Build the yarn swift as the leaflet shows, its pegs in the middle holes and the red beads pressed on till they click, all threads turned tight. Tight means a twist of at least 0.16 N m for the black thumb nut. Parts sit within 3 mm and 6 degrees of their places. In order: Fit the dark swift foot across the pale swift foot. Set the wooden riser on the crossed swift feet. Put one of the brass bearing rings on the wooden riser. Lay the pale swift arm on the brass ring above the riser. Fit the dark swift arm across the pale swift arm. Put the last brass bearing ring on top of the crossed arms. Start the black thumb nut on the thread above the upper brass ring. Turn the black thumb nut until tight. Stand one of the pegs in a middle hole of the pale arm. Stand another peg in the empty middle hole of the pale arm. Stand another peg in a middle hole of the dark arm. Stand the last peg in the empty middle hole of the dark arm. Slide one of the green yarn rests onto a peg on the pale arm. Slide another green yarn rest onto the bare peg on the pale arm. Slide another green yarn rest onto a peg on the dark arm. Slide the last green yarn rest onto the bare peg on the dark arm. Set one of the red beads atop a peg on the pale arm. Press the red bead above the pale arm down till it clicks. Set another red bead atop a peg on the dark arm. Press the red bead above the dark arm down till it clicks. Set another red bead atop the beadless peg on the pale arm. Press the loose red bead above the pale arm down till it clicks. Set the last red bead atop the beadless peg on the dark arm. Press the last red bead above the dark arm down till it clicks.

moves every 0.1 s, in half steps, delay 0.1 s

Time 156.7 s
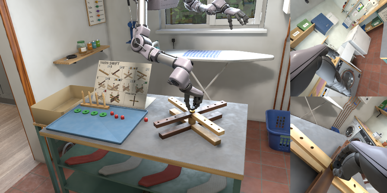C523 R548636530500600500582501557023t515527624i522566626m505565625r488541557l473538552e483560575 L649558671536591477462536585096t515512623i526395624m505394625r484394622l460398603e589523776

R499500502498608499500
R499500502498606499500
R499500502499604497500
R499500502499606497500
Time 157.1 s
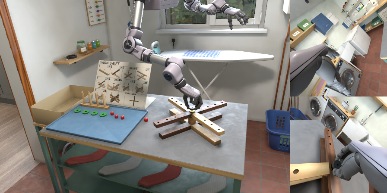C523 R549637530499600500597501476023t515527624i522565626m505564625r488542556l472539551e472564590 L649558671536591478462536585096t515512623i526395624m505394625r484394622l460398603e588523776

R499500502500608500500
R499500502499606502500
R501500503497604501500
R502500501497608501500
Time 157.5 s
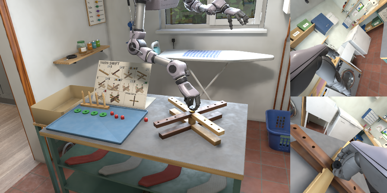C523 R548637530500600501555501416023t515527624i522566626m505564625r488542556l472539551e479568606 L649558671536591478462536585096t515512623i526395624m505394625r484394622l460398603e588523776

R502500501500608500500
R502500501500608500500
R502500501499606502500
R502500501499608502500
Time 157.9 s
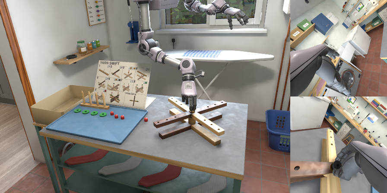C523 R548637530501600500483501401023t514527624i522565626m505564625r488542556l472539551e495570610 L649558671536591478462536585096t515512623i526395624m505394625r484394622l460398603e588523776

R502500501502608501500
R502500501502606501500
R502500501502606501500
R502500501501606503500
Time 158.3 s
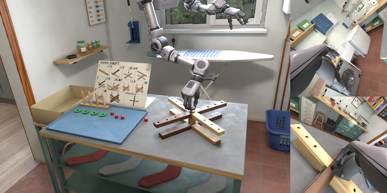C523 R548637530501600500420501440023t514527624i522565626m505564625r488542556l472539551e513567601 L649558671536591477462536585096t515512623i526395624m505394625r484394622l460398603e588523776

R503500499502608501500
R501500498502604501500
R500500500502596501500t505521494m500491497r500501499l500501500
R501500498502576501500
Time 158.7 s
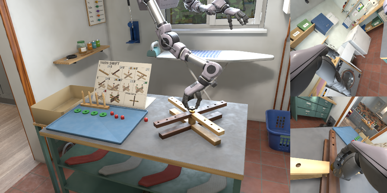C523 R548637530501600499401501510023t514527624i522565626m505564625r488542556l472539551e527558586 L649558671536591477462536585096t515512623i526395624m505394625r484394622l460398603e588523776

R500500500503552499500
R501498498501528498500
hold
R501500498500502500500
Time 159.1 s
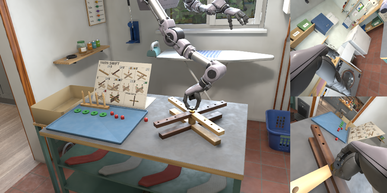C523 R548637530500600500412500548023t514527624i522565626m505565625r488543556l472540551e531552577 L649558671536591477462536585096t515512623i526395624m505394625r484394622l460398603e588523776

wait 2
Rt503513497i499492498m500494499
R501500498t500502500i500499500m500499500
Rt500499500i500501500m500500499
Rm500501500
